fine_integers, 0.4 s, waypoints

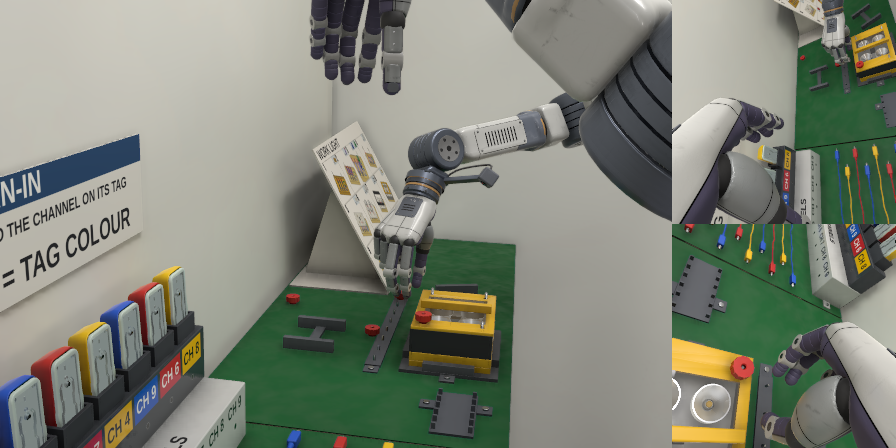R 454 -195 121, 0 0 -100, 34 94 0, 35, tips 14 22 124, 24 72 125, 6 72 126, -10 40 66, -21 39 59. L 440 270 479, 0 0 -100, -42 91 0, 96, tips 15 12 123, 21 -106 124, 4 -106 125, -13 -107 122, -28 -104 102. Base. Camera 307 1038 538, 20 -95 -25, -98 -22 2
45379,-19462,12069,5421,30930,6,3478,1440,2205,12423,2382,7165,12514,593,7202,12551,-983,3989,6608,-2103,3946,5921,44002,27009,47897,-6808,30637,12,9600,1502,1198,12309,2111,-10565,12424,396,-10619,12530,-1255,-10691,12154,-2815,-10436,10222,0,0,0

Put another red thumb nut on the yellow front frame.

51297,-25628,8277,3026,31279,34,3488,1452,2191,12422,2379,7172,12512,589,7209,12547,-989,3980,6610,-2139,3947,5856,44041,26993,47887,-6810,30642,17,9600,1501,1196,12309,2111,-10563,12424,396,-10616,12531,-1256,-10692,12153,-2816,-10435,10223,-1,7,-1
